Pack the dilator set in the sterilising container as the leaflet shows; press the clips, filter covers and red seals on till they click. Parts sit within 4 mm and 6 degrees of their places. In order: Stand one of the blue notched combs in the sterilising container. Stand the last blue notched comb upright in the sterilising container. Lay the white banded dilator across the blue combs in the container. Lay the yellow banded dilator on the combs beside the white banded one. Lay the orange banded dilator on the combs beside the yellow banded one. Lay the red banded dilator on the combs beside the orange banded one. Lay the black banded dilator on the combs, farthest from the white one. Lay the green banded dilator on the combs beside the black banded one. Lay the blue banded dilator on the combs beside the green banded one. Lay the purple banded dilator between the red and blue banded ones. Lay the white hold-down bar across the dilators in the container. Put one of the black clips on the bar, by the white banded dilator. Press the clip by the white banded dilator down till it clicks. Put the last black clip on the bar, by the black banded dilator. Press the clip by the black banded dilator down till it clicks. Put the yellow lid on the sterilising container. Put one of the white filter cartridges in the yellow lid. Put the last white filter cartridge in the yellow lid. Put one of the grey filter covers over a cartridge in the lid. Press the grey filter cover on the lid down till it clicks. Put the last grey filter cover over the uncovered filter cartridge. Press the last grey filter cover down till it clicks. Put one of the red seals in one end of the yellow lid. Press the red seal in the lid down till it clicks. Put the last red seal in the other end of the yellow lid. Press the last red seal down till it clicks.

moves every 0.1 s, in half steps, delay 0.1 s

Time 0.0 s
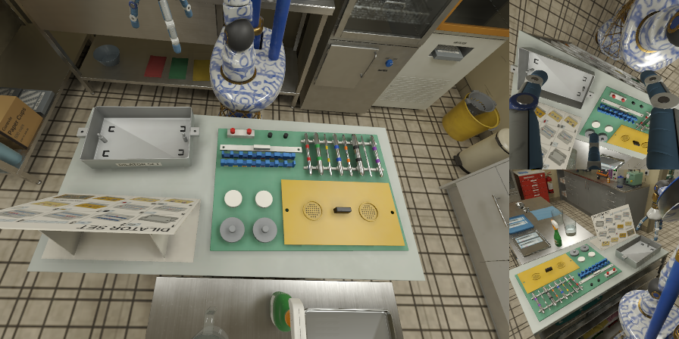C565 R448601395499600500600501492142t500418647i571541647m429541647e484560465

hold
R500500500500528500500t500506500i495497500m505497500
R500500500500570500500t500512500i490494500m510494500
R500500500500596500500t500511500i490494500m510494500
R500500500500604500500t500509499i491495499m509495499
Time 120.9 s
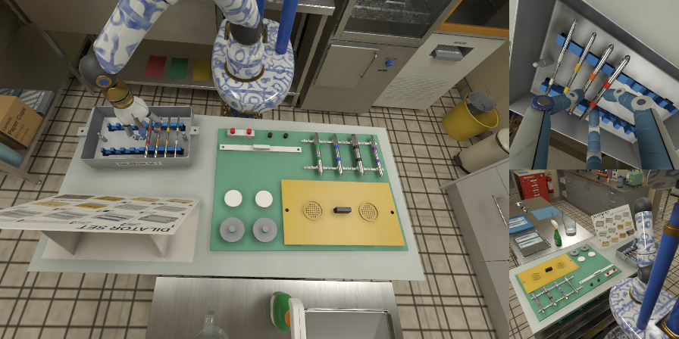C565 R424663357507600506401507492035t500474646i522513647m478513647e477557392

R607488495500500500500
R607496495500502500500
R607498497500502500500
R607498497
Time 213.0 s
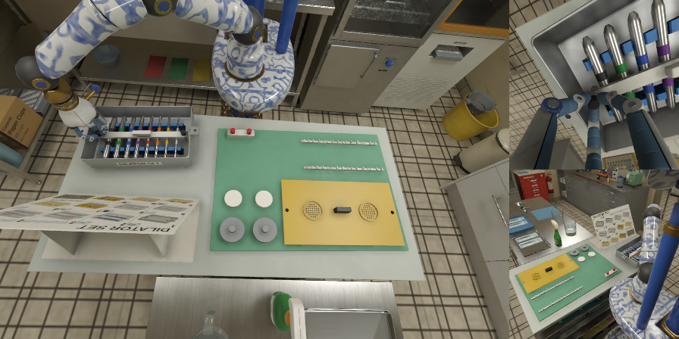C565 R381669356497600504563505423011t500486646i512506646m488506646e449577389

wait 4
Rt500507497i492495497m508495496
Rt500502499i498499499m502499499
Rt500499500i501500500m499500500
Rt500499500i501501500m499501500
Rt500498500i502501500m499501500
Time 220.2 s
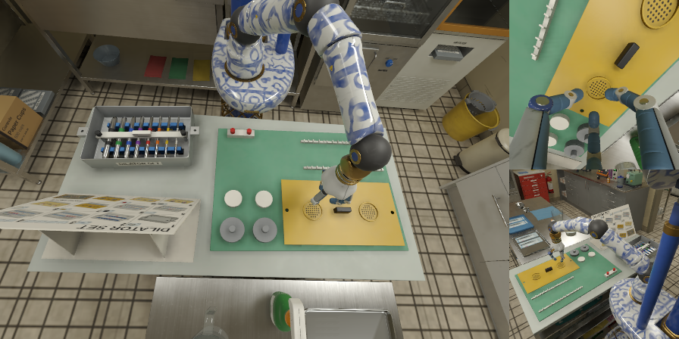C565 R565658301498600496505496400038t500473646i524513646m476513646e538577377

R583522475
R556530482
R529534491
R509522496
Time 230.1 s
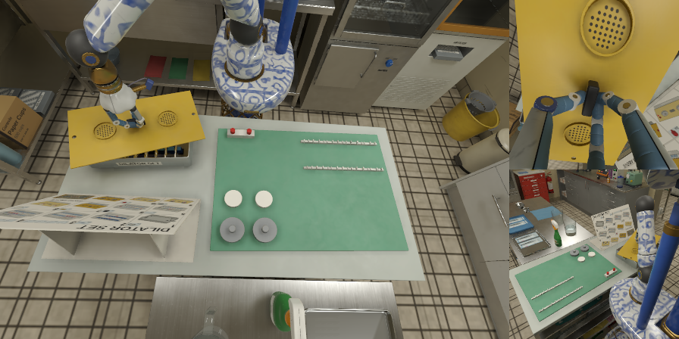C565 R415655357499600497508497400008t500479646i509502647m501506641e478554395

R500500502t498537474
Rt498537474i467473464m523481472
Rt498537474
Rt498537474
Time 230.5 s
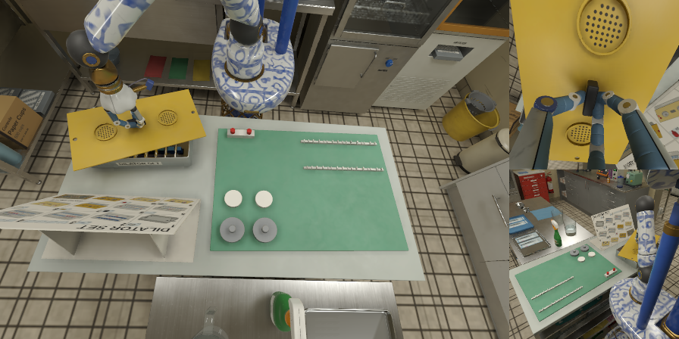C565 R415656357499600497508497400008t500479646i509502647m502506641e478554395

Rt498537474i467473465
R500498500502502500500t498537474i467474465m523480472
R500498500502506500500t498537474
R498498498500510498500t498537474
R498498498500514498500t499537474m523480471
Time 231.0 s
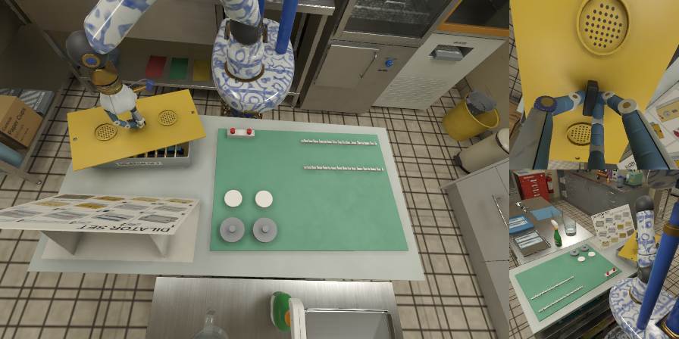C565 R415656357499600498506498400008t500480646i509502647m502506641e478555394

R498500500502518498500t499537474i467475465
R498500498501520496500t499537474m523479471
R496500499499520496500t499537475i466475466
R494500499500522498500t499537475
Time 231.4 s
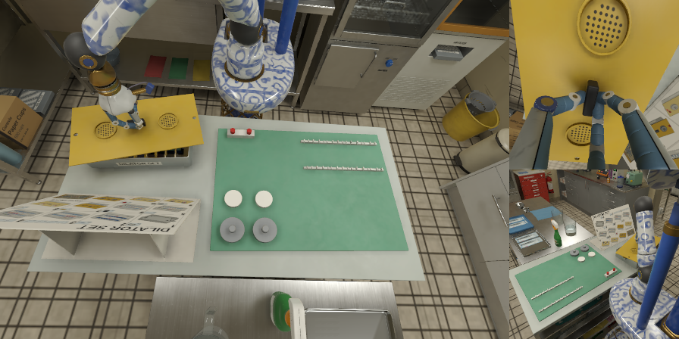C565 R415656356501600498493498400008t500480646i510502647m502506641e477556393

R496500501502520498500t499537475i466476466
R500500500502516498500t499537474m523479470
R500500500500512498500t499537474m523478470
R498498500500506498500t499536475
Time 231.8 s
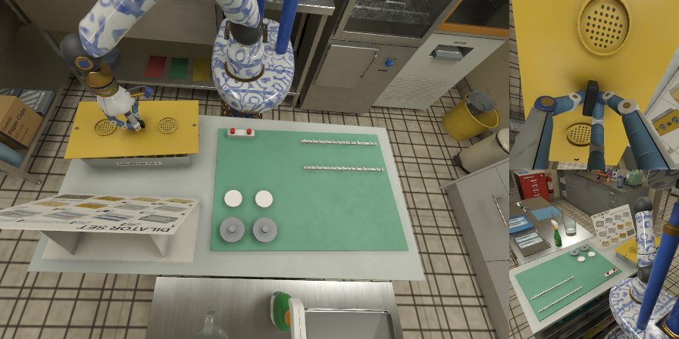C565 R414657356503600498478498402008t500480646i509502647m502506641e476557392

Rt499536474i466477466
R500496500500502500500t499537474
Rt499537474m523478469
Rt499536475
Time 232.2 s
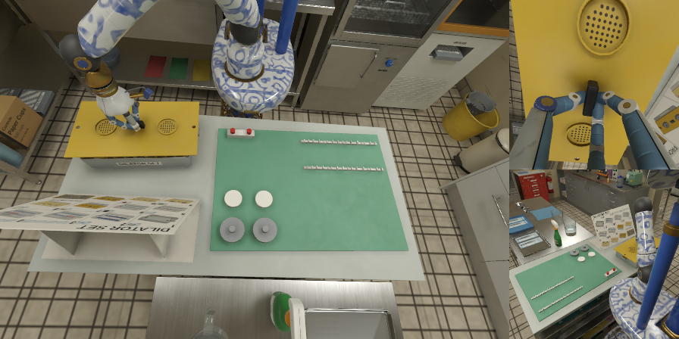C565 R414657356504600497475498403008t500480646i509502647m502506641e476557391

Rt499536475i466478467m523477469
Rt499536475
hold
hold
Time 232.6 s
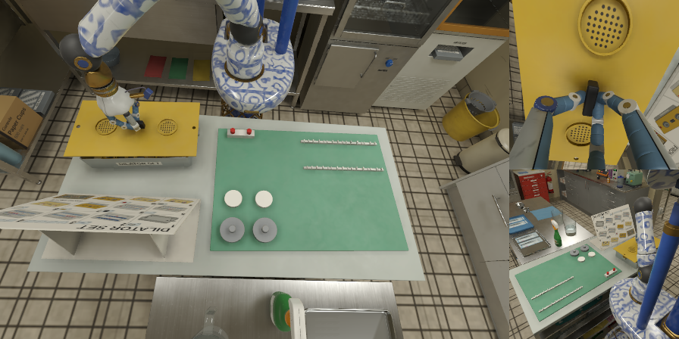C565 R414657356503600497474498403008t500480646i509503647m502506641e476557391

R500500500
R500504500502498500500t499536475i465479467m523477468
R500506502502496500500
R500504502
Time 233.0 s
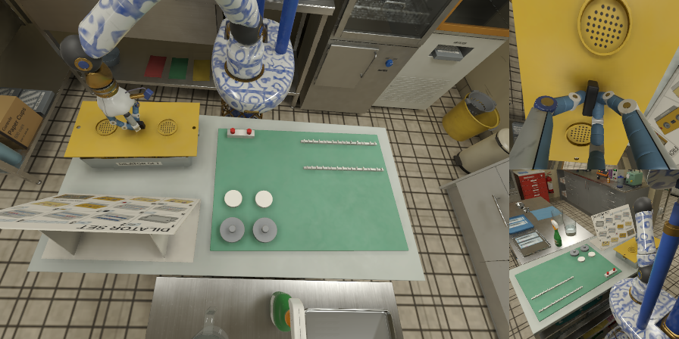C565 R414658356504600498475499403008t500480646i509503647m502506641e476558391

R500502502
R500502500t499536475i465480468m523476467
R502506500
R502506500
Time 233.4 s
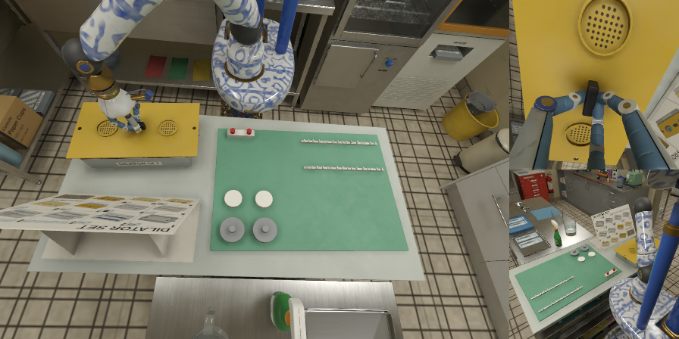C565 R414660356504600498476499403008t500480646i509503647m502506641e475558390

R500506500
R500506500
R500506502t499536475i465481468m523475467
R500496500
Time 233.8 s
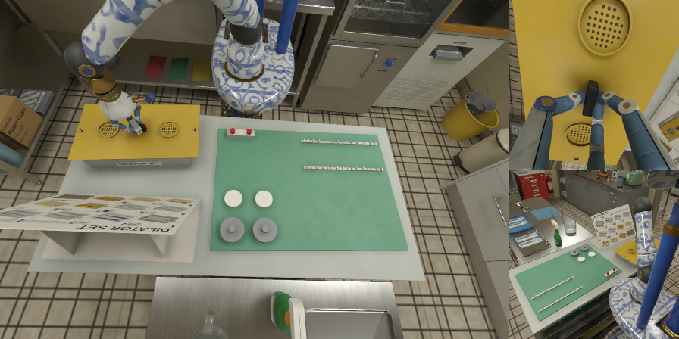C565 R414662356504600498476499403008t500480646i509503647m502506641e475559390

R500496500
Rt499536475i464482469
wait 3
R500500502t499530482i470485477m521479473
Rt500512495i487494493m509491492
Rt500499500i500500501m499500500
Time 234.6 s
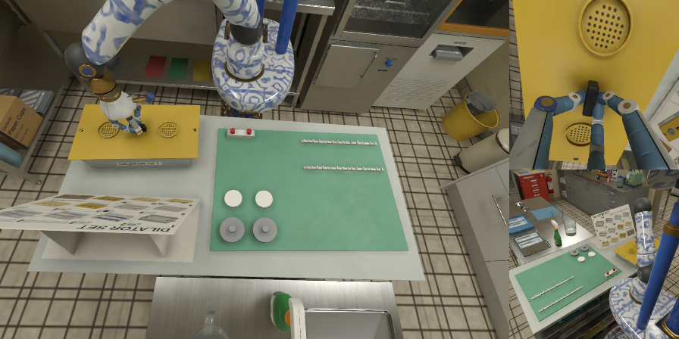C565 R414662356503600498476499403008t500480646i509503647m501506641e475559390

Rt500499500i501500500m499500500
Rt500499500i501500499m498500500
Rt500499500i501500499m498500500
Rt500499499
Rt500499499i500500499m498499500
R500500500500498500500t500499499m497499500
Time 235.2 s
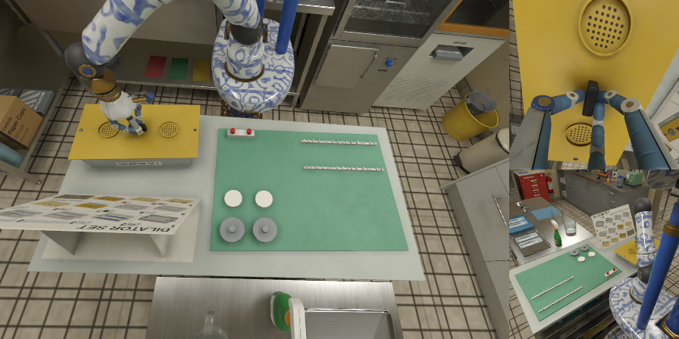C565 R414662356504600498476499403014t500476646i512505648m500508641e475559390

R500498500500490500500t500496500i505504499m487503503
R502498500500478500500t500497501i507506500m483505505
R502500500500472500500t500494501i510507500m477507505
R502500500500472500500t500497501i507505500m483504503
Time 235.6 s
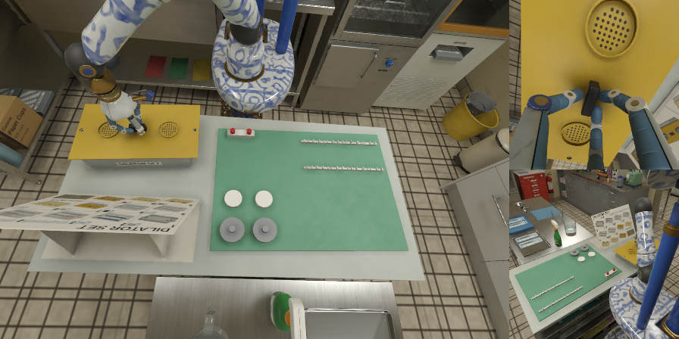C565 R414662356504600499487499401027t500473646i517509647m487511644e474559390

R502498500500474500500t500497500i506504499m492502501
R502498502500476500500t500499500i503503500
R502500500500484500500t500502500m501499500
R500500500t500503500
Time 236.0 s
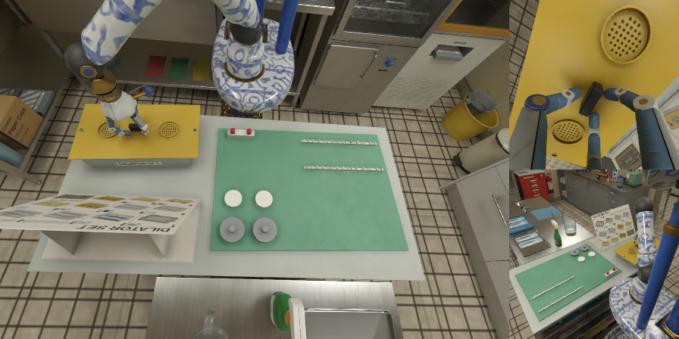C565 R414662356504600500506500400042t500469646i524513646m475514646e473558391

hold
hold
hold
R500478500
R506460497
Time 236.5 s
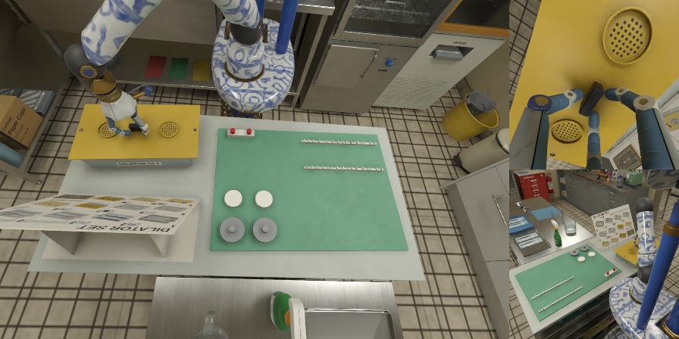C565 R414662356504600500507500400039t500472646i524514647m476514646e473558391

R533462480500498500500
R560472461500496500500t500497500i503502500m497502500
R578484449500492502500t500491500i508504500m492505500
R584492448500490502500t500486500i512507500m488507500
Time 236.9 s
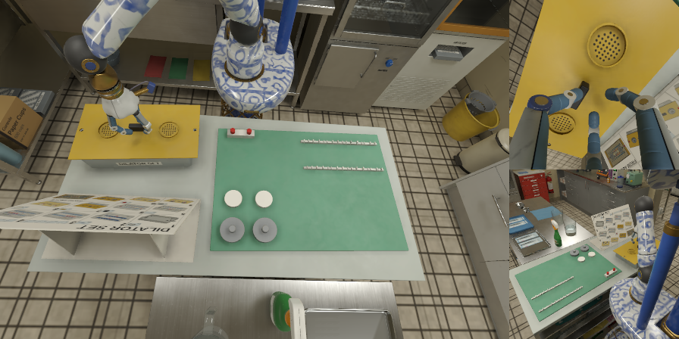C565 R421654352504600500509499400040t500472646i524514647m476514646e479555394

R586498446500488500500i510506500
R587500444500486500500m494504500
R586500446500486500500
R588500446498488500500
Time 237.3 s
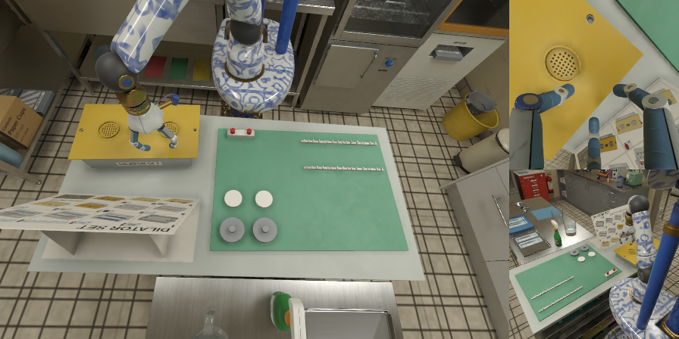C565 R440653340502600500518500402067t500458646i536521647m464520646e488553393

R588500446498488502500e540504487
R586500446500486502500
R586500446500486500500
R584500446500488500500
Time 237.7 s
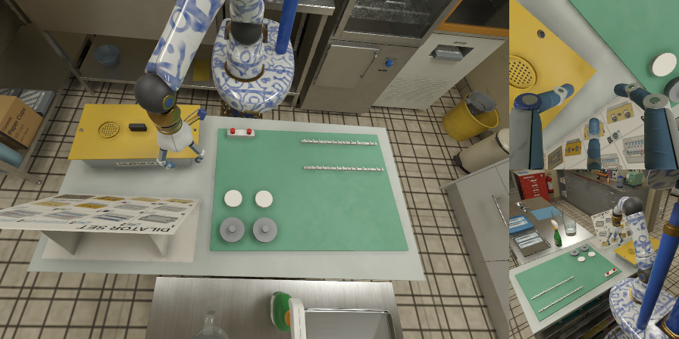C565 R460653327501600500528500404068t500458646i536521647m464521646e496554390

R585500444498488500500
R585506444498488500500
R584514446500488500500
R581526451500488502500
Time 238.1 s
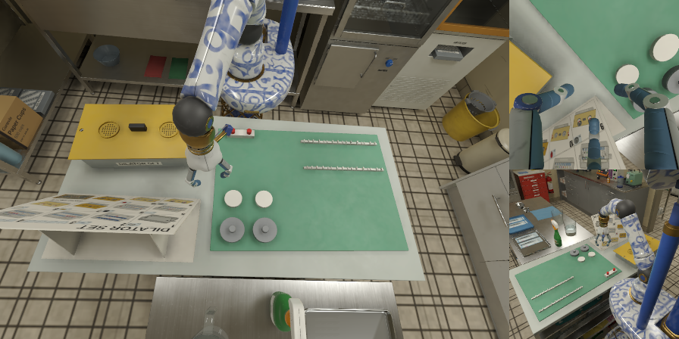C565 R479654315500600500537500407068t500458646i536521647m464521646e503557385

R566544458498490502500
R549558469498492500500
R525554483
R509542494
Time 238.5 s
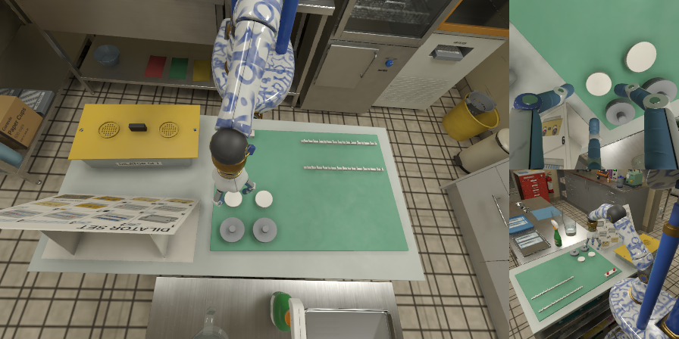C565 R494663305499600500544501410068t500458646i536521647m464521646e508565377

R502524500
hold
hold
hold
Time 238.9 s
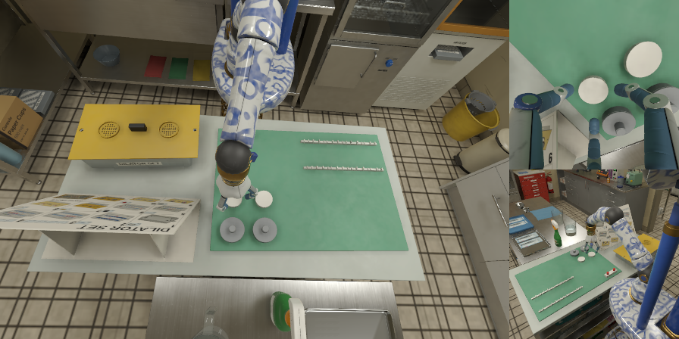C565 R495669304499600500544500410068t500458646i536521647m464521646e509567375

hold
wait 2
R498518500
R498536500
R498540500
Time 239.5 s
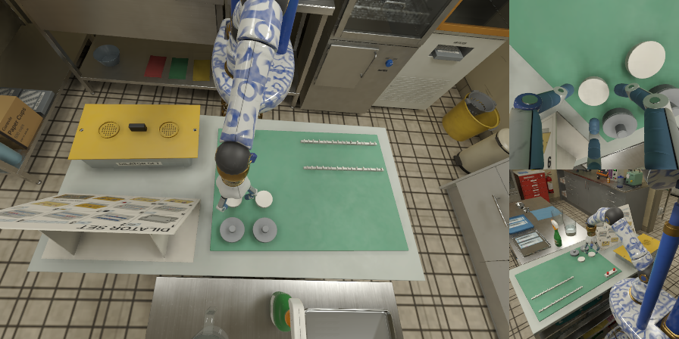C565 R495672304499600499544500410068t500458646i536521647m464521646e509568374

R498534500e508514488
R498520502
hold
hold
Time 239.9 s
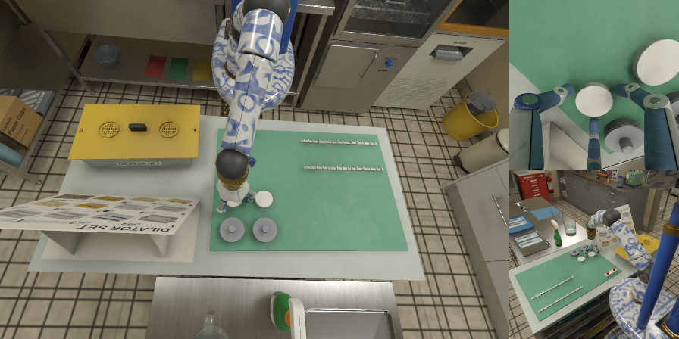C565 R495678304499600500544500410068t500458646i536521647m464521646e510571372

Rt500503500i497498500m502499500
R500500500t500505500i495497500m504498500
hold
Rt500505500i495497500m504497500
Rt500505500i495497500m504497500
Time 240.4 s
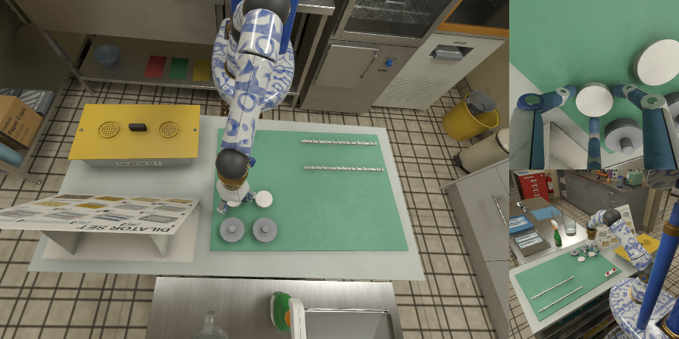C565 R495678304499600499544500410061t500462646i533519647m466520646e510571372

Rt500505500i495497500m504497500
Rt500500501i499499500m504498500
Rt500502500i497498499m502499500
Rt500506498i493495497m506497498
Rt500509497i489494496m509495497
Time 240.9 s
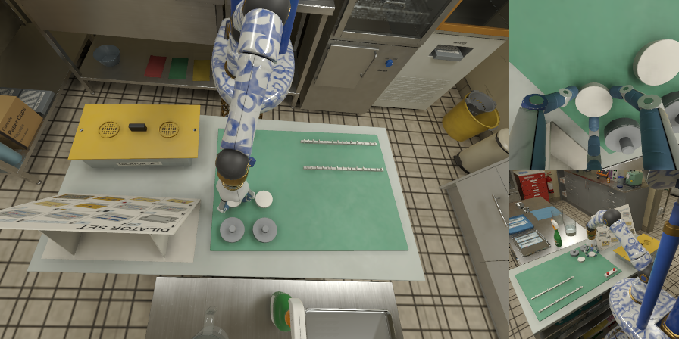C565 R495678304499600499544500410054t500465647i530517647m470517647e510571372

hold
Rt500507498
Ri491493497
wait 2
R500478500
